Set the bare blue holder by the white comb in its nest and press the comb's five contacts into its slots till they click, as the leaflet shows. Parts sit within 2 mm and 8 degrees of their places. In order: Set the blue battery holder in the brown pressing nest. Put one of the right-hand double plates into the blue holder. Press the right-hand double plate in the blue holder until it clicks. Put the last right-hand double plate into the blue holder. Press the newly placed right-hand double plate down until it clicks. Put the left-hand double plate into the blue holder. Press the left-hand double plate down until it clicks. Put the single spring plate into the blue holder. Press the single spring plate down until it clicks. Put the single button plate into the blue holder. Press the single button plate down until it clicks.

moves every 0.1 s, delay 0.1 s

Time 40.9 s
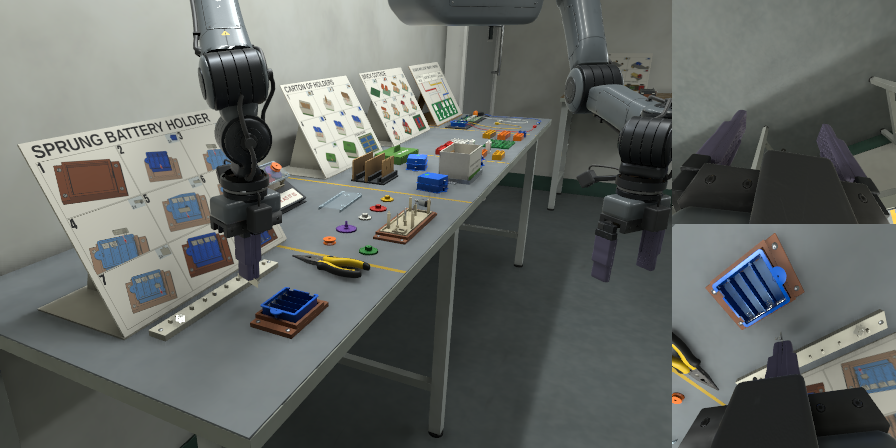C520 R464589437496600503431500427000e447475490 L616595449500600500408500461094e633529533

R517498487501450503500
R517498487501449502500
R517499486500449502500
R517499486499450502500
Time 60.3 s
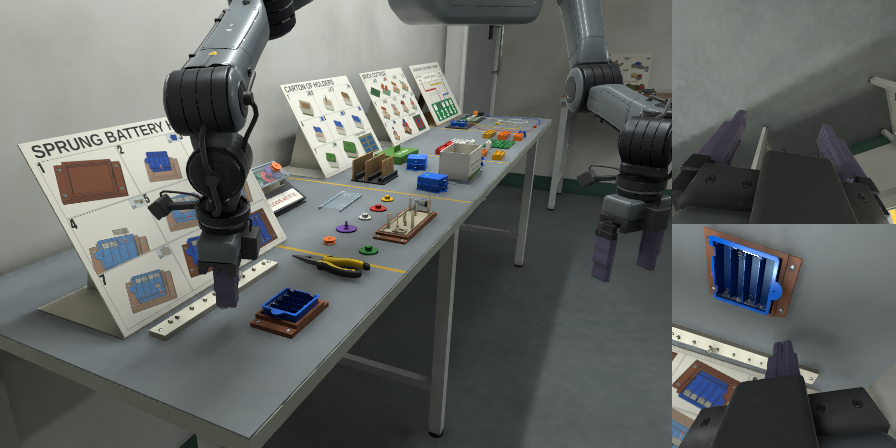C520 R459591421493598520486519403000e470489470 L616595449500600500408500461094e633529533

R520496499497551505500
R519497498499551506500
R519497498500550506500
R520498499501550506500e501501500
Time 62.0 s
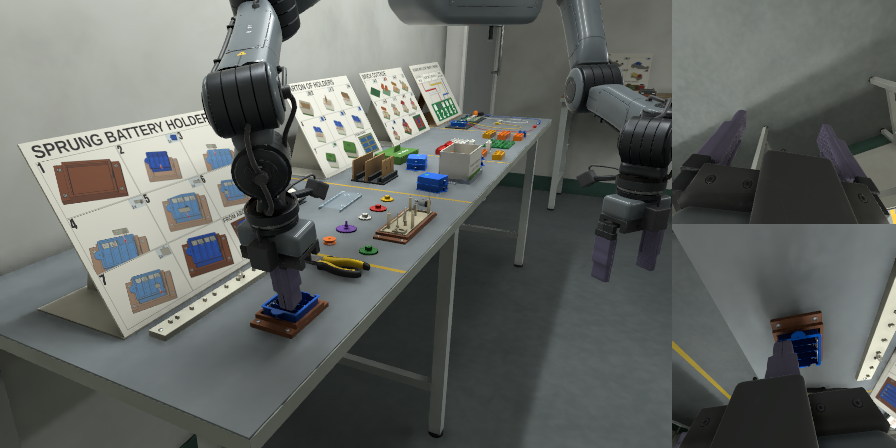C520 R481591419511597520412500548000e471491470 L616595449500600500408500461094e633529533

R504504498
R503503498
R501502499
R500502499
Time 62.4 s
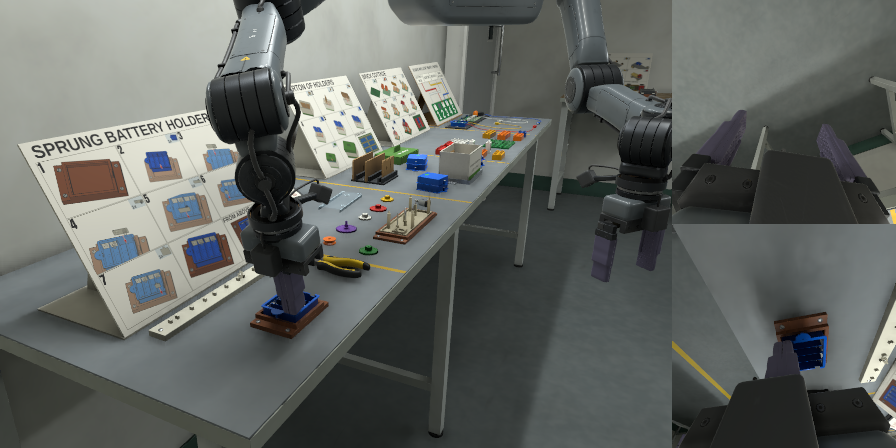C520 R482593418511597520412500548000e473492469 L616595449500600500408500461094e633529533

R500502499
R500502499499500501500
R499502500494500504500
R499502501488500506500
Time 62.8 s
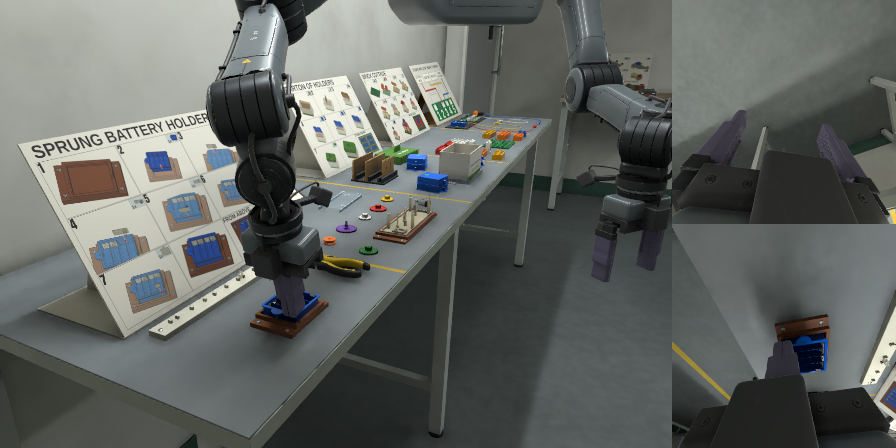C520 R482593418510598519412500548000e473493469 L616595449500600500408500461094e633529533

R500501502487500506500
R501500501490500505500
R502500500494500503500
R501500500497500501500
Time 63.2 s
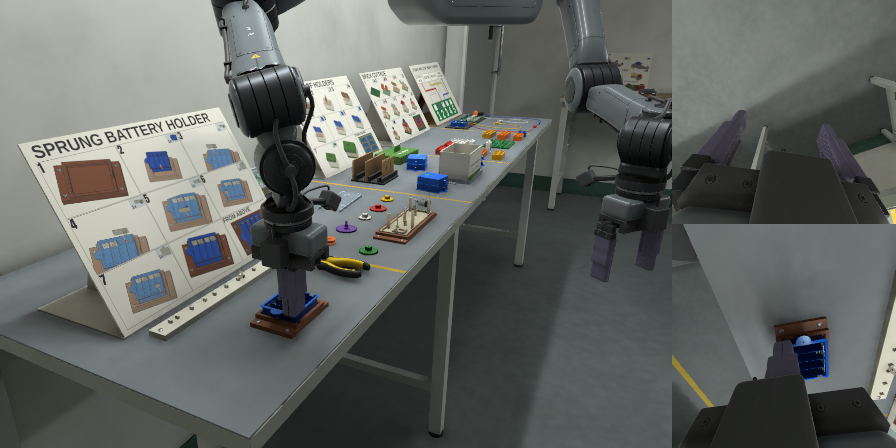C520 R482594418501600503412500548000e462490478 L616595450500600500408500461094e633529533

hold
hold
R500500500500500500512
hold
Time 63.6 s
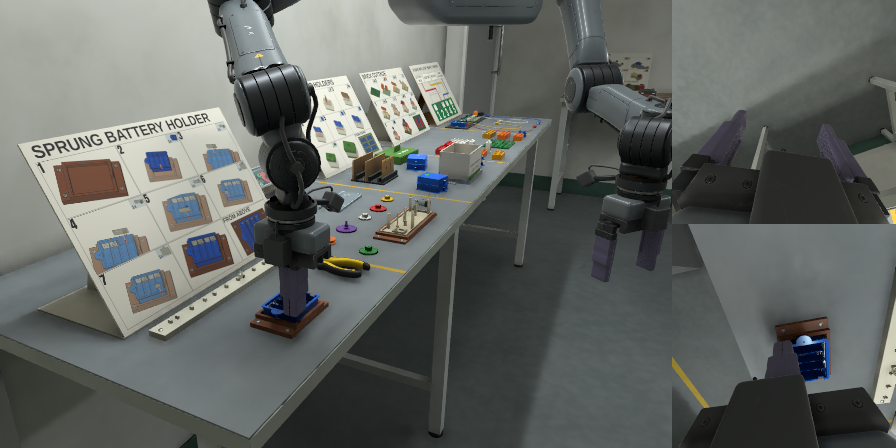C520 R482594418500600500412500548000e460489479 L616595449500600500408500461094e633529533

hold
hold
hold
hold
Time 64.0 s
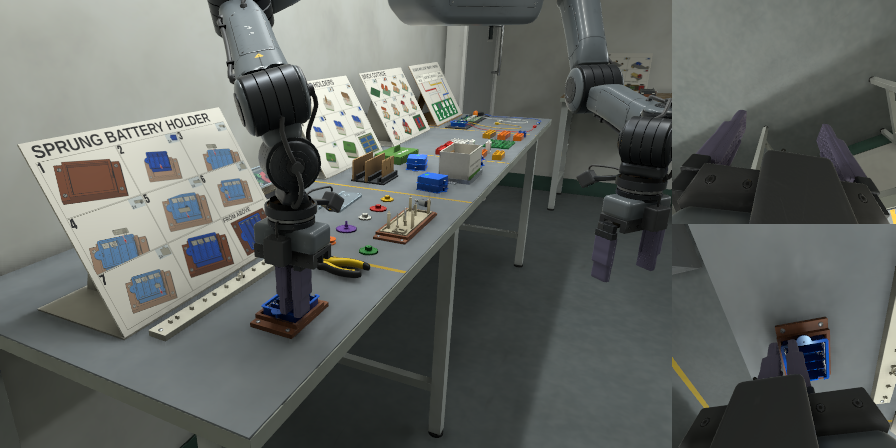C520 R482594419500600500412500548012e460489479 L616595449500600500408500461094e633529533

hold
R502501504495500503500
R506502510488500507500
R507502512489500506500
R504502506495500502495
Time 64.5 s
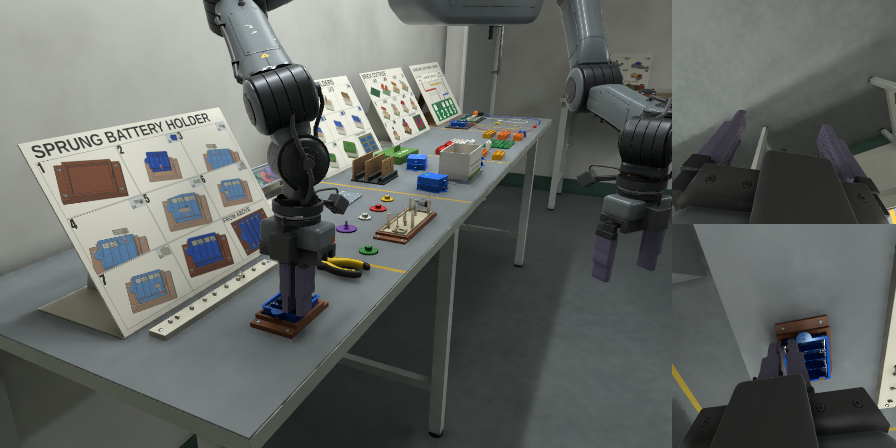C520 R483594420495599491412499548012e456488482 L616595449500600500408500461094e633529533

hold
hold
R500500501500500500500
hold
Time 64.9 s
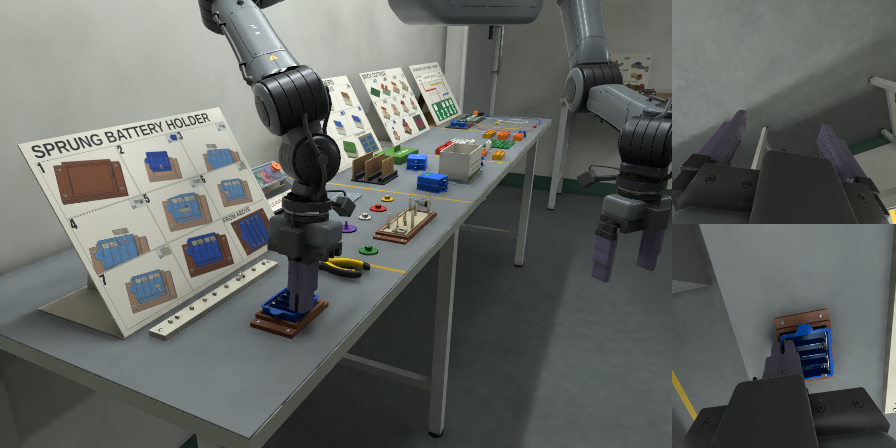C520 R484595422493599487412500548004e455487484 L616595449500600500408500461094e633529533

hold
R500500499
hold
hold
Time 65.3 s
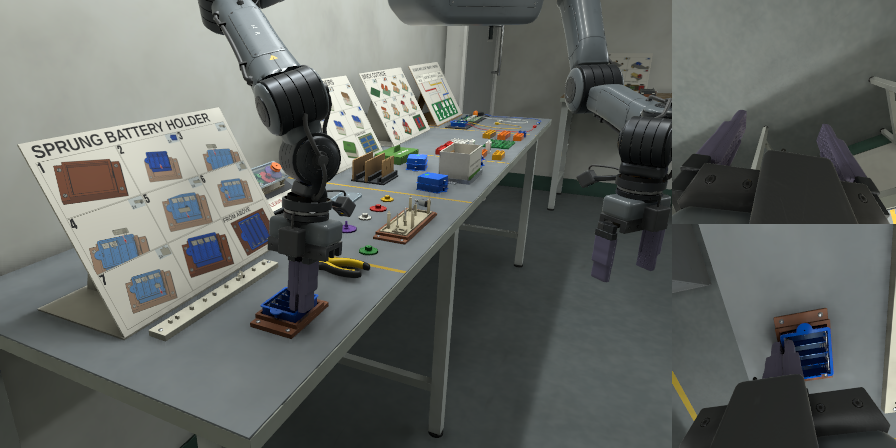C520 R484595422493599487412500548004e455487484 L616595449500600500408500461094e633529533

R500501500503500498500
R500501500508500496500
R500501500508500496500
R500503500505500497500
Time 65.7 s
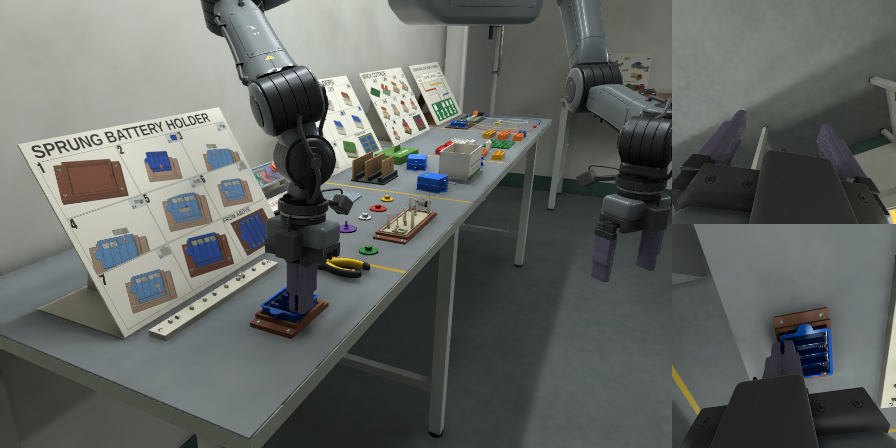C520 R484595422496600494412500548004e456488483 L616595449500600500408500461094e633529533

R501503501502500499500
R501503502
hold
hold
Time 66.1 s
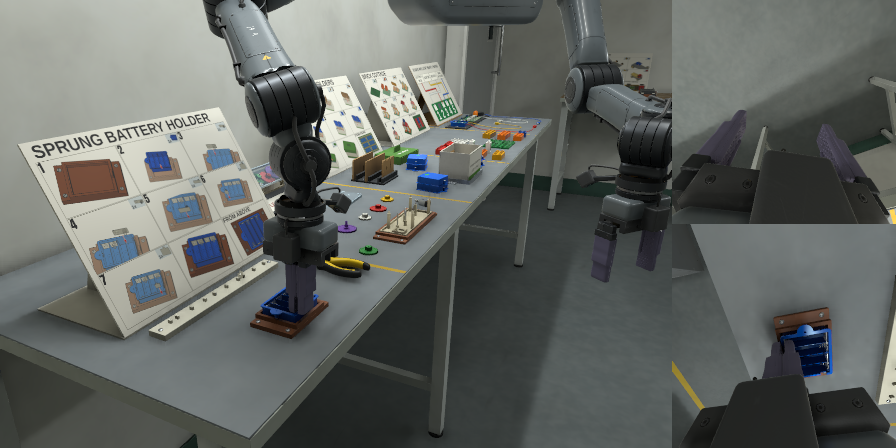C520 R484595422498600496412500548004e458489481 L616595449500600500408500461094e633529533

R500506502
R501509503
R501509504502500499500
R501510504503500498500
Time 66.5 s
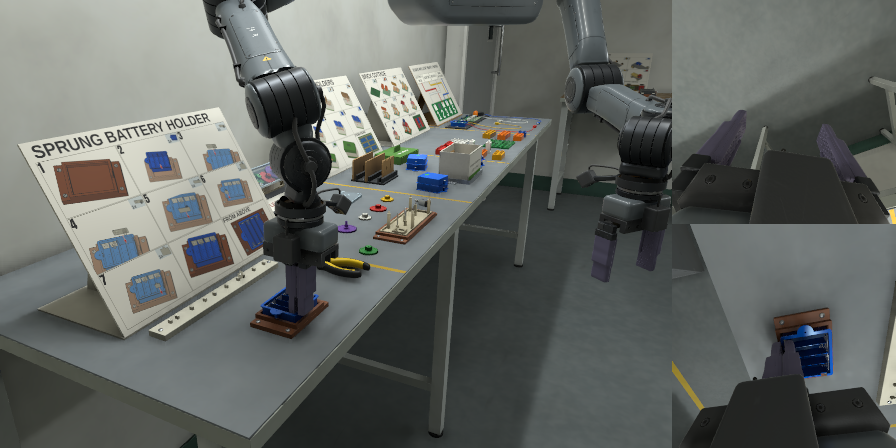C520 R484595421498600496412500548004e458489482 L616595449500600500408500461094e633529533

hold
hold
hold
R501504503
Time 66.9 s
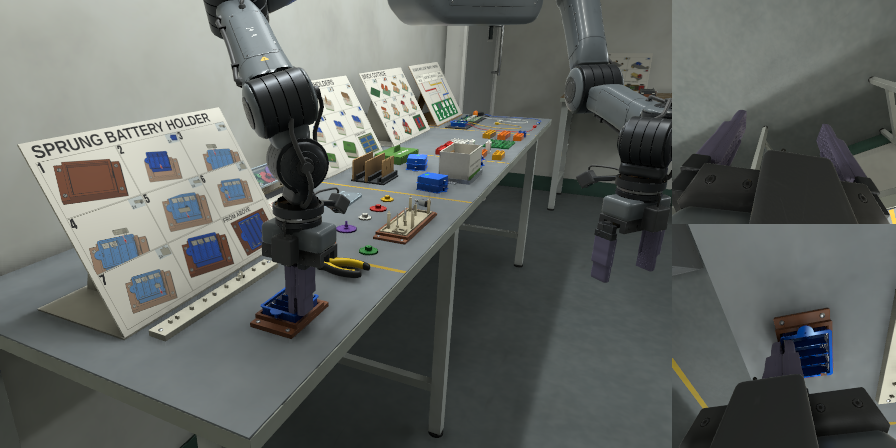C520 R484595421499600498412501548004e458489481 L616595449500600500408500461094e633529533

R500500502502500500508
R500499501
hold
hold
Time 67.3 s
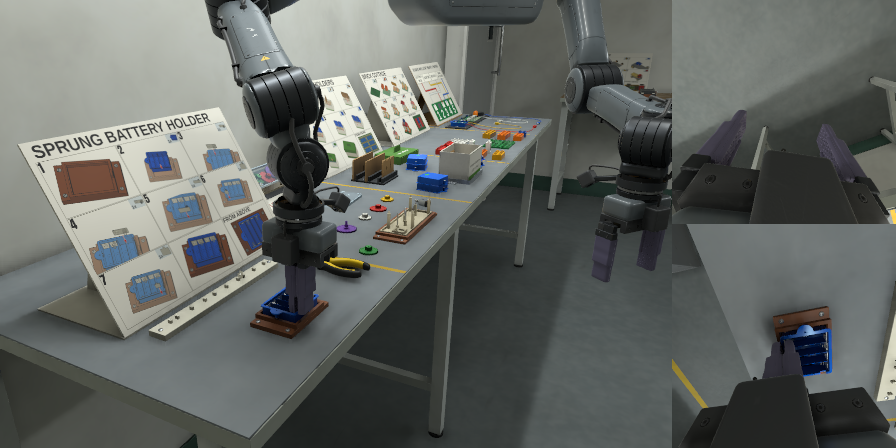C520 R484595422499600499412500548005e459489481 L616595449500600500408500461094e633529533

hold
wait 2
R500498500499500500500
R500496500
R499492500500500500500
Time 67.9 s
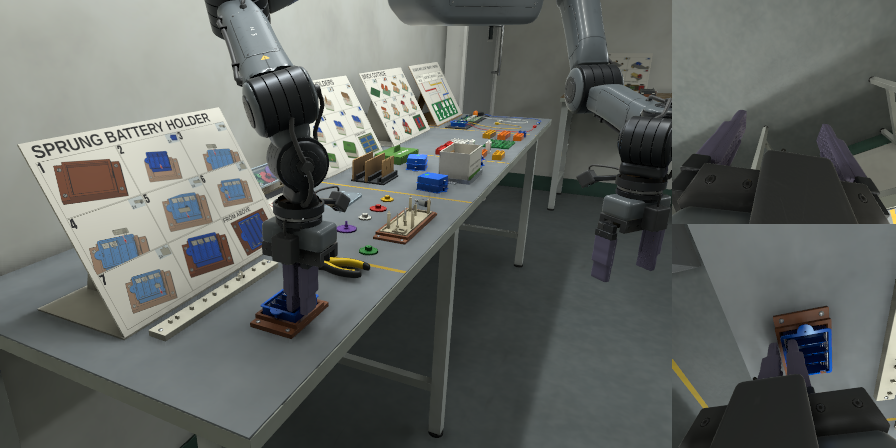C520 R484595422499600499412500548012e458489481 L616595449500600500408500461094e633529533

R499489501501500500504
R493490507
R486494516
R476496527
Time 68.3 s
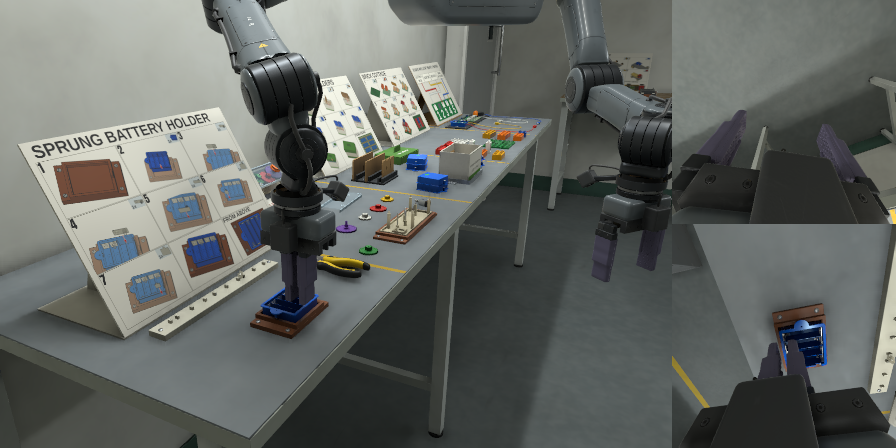C520 R483590423499600499412500548012e456486482 L616595449500600500408500461094e633529533

R470497533
R468498536
R468499536
R468501536
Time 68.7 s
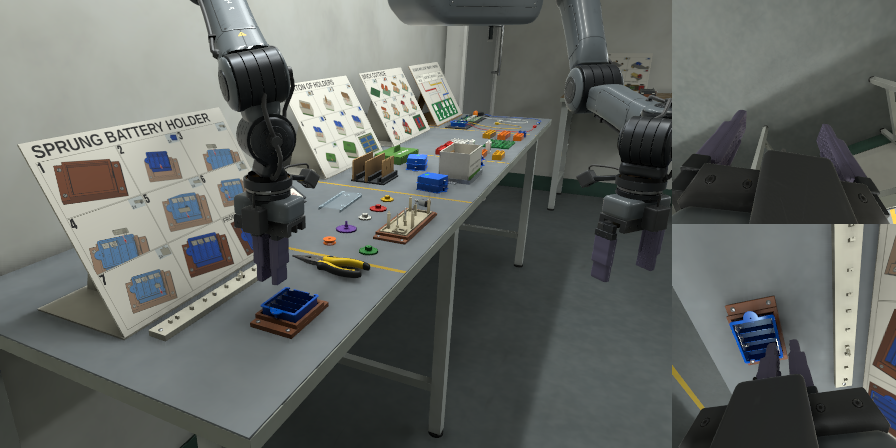C520 R471589437499600499412499548016e447474490 L616595449500600500408500461094e633529533

R469502535501500499500
R475504529
R482505520
R491508510
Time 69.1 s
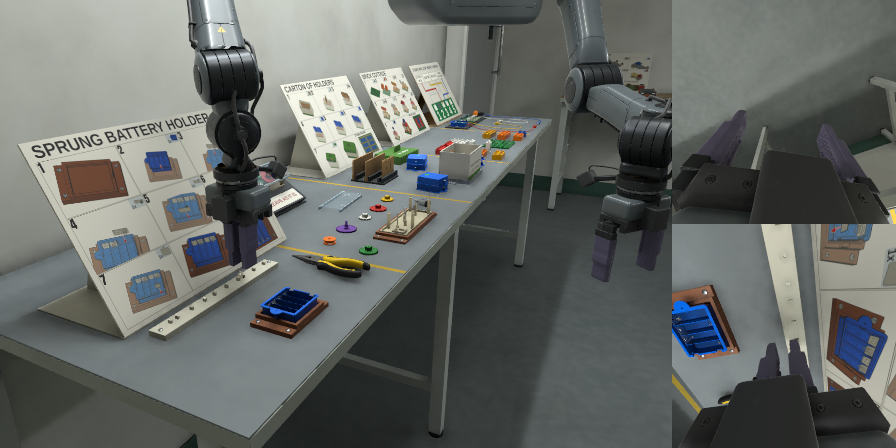C520 R458590452500600500412500548016e443461494 L616595449500600500408500461094e633529533

R498510503
R500507501
hold
hold
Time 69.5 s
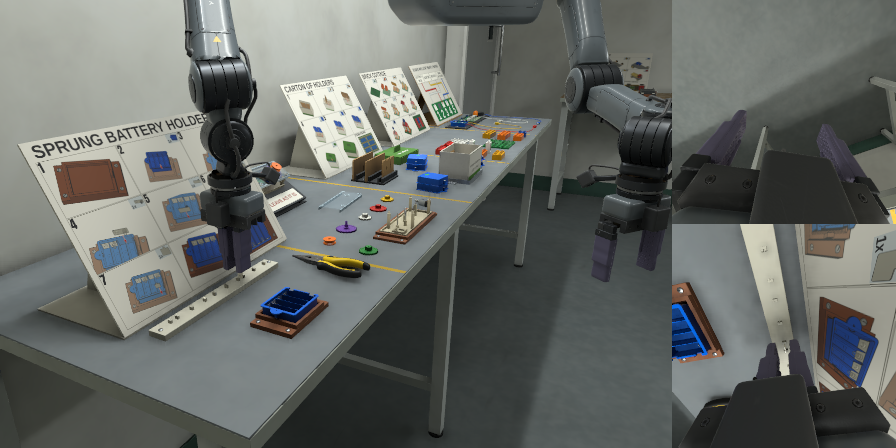C520 R456593454500600500412500548016e443462494 L616595449500600500408500461094e633529533

hold
R501504500
R501507500
R500506500
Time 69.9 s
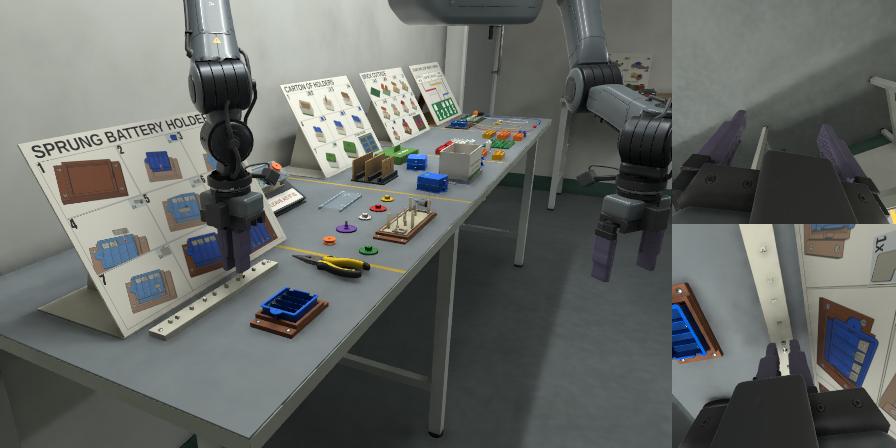C520 R456594454500600500412500548016e443462494 L616595449500600500408500461094e633529533

R499504499500500500484
hold
hold
hold
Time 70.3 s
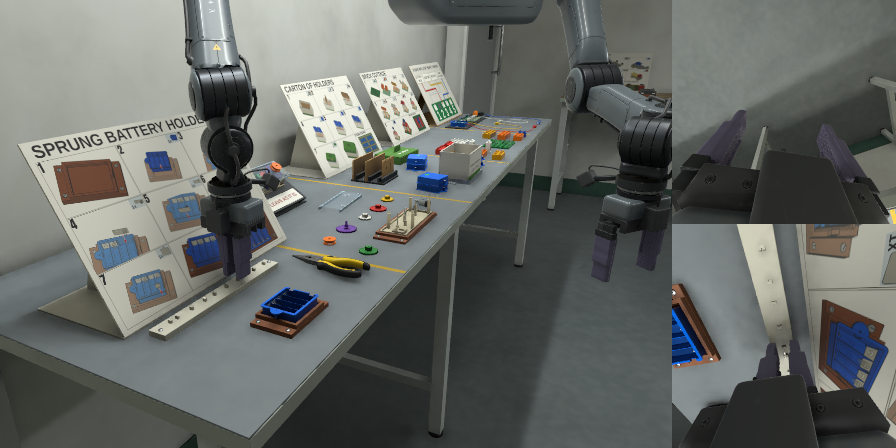C520 R455596454500600500412500548016e443464494 L616595449500600500408500461094e633529533

hold
hold
R500499500
R500494500
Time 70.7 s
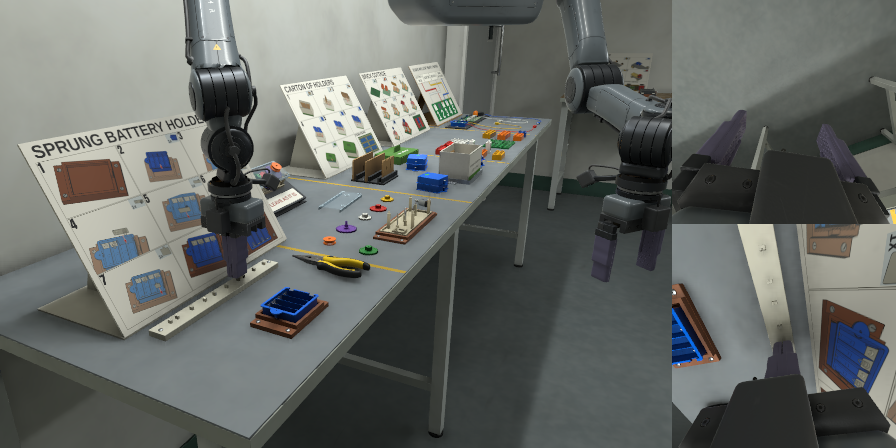C520 R455596454500600500412500548000e443464494 L616595449500600500408500461094e633529533

R501489500500498500500
R504490498500489500500
R508493495501478499500
R513495492503465499500
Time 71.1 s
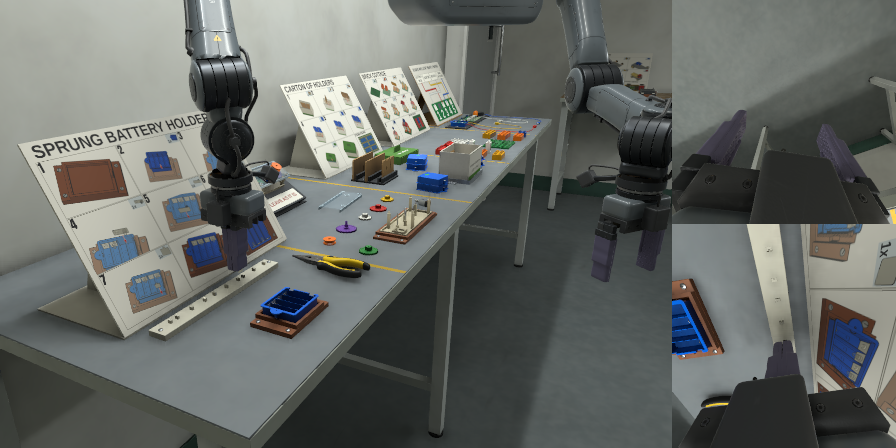C520 R456592454500600500409500541000e443461494 L616595449500600500408500461094e633529533

R517496490504454500500
R518496489504450501500
R518497489503449501500
R517497489503449501500
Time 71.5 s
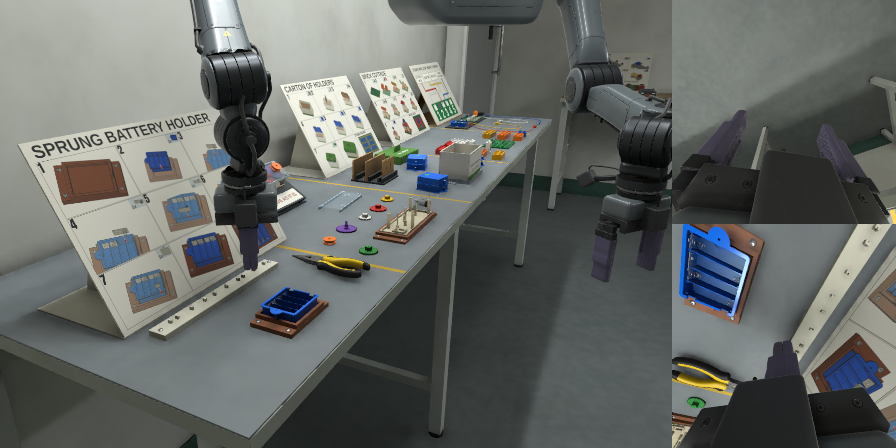C520 R463590450498600505402500478000e444467493 L616595449500600500408500461094e633529533

R517497489503449502500
R517498488503449503500
R517499487502449504500
R517499487501450504500
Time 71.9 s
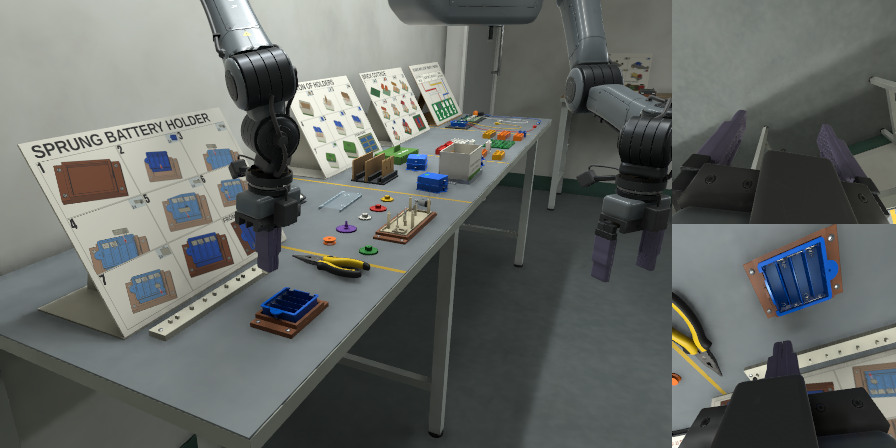C520 R471589445491599506447500415000e447474490 L616595449500600500408500461094e633529533

R517498488500449504500
R518499487500449504500
R518500486499450504500
R520500485498450503500
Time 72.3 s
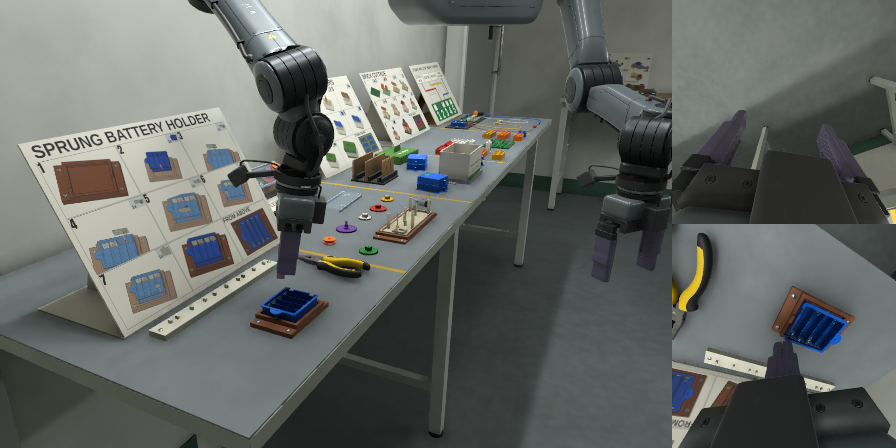C520 R478589439484599496522500403000e449479488 L616595449500600500408500461094e633529533

R518500487498451503500
R515501490498460502500
R511503492498472501500
R508505496499484500500
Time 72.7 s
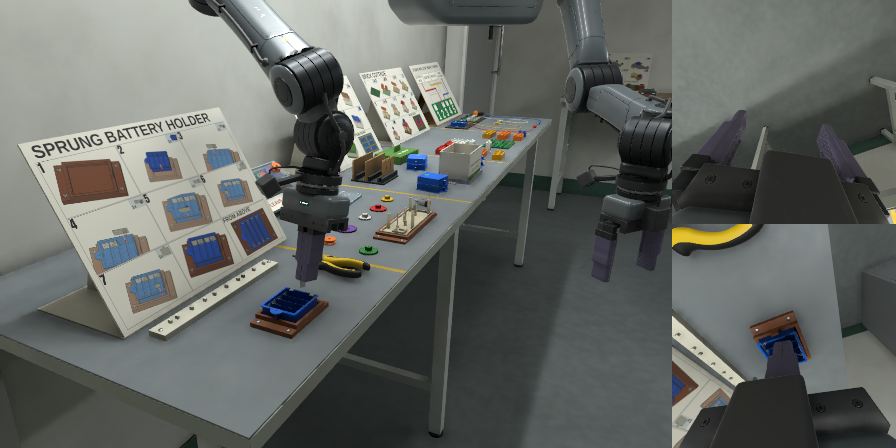C520 R486589433487598483580500440000e450479487 L616595449500600500408500461094e633529533

R505506499
R502505500
hold
R500500500
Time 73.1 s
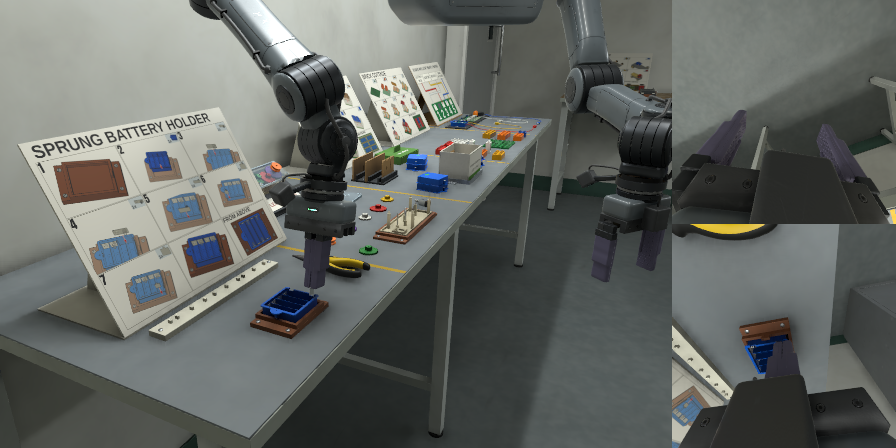C520 R489591432490597480588500452000e450481487 L616595449500600500408500461094e633529533

hold
hold
R500502500
R500504500
R501504500
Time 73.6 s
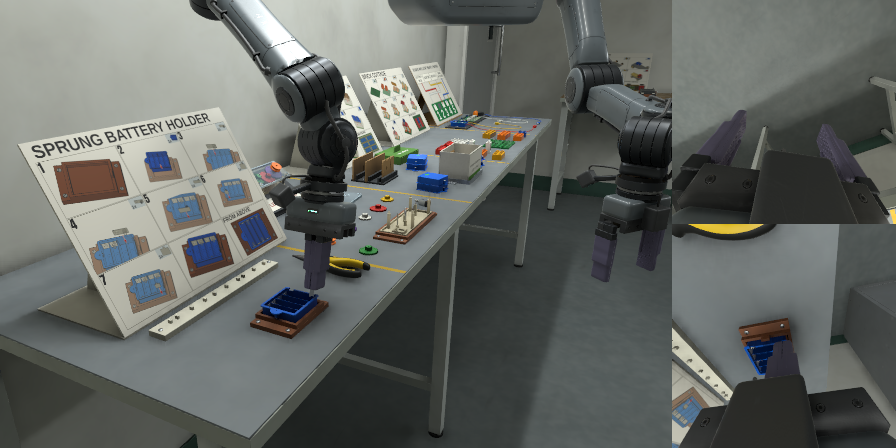C520 R489592432490597480588500452000e450481487 L616595449500600500408500461094e633529533

R502502500
R502502500
R501502500
R501502501
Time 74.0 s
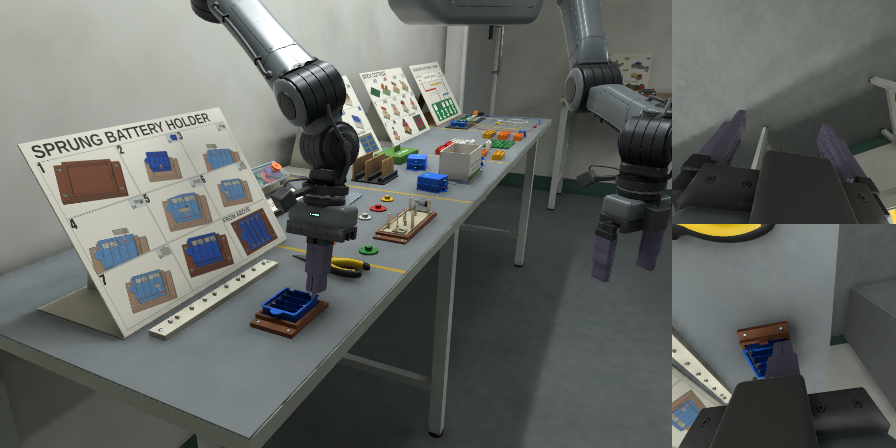C520 R489593432490597480588500452000e451482487 L616595449500600500408500461094e633529533

R501502501501501500500
R500502500507500496500e504500494
R499501499513500493500
R499500498513500493500
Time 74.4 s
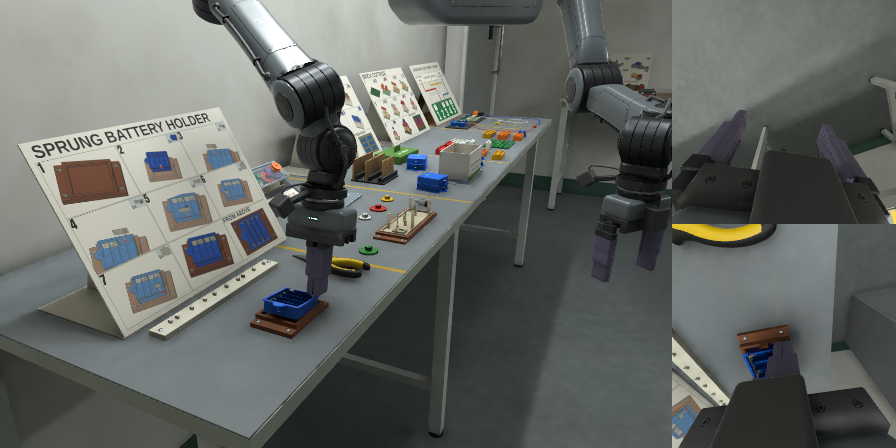C520 R489594432493599488588500452000e452482486 L616595450500600500408500461094e633529533

R500501500510500494500
R500501500505500497500
hold
hold
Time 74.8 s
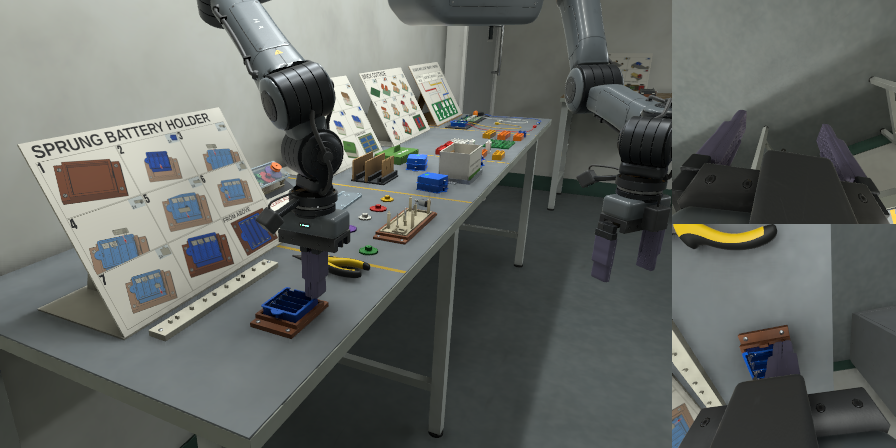C520 R489594432500600500588500452000e454484483 L616595449500600500408500461094e633529533

hold
R500500501500500500512
hold
hold
R500500500
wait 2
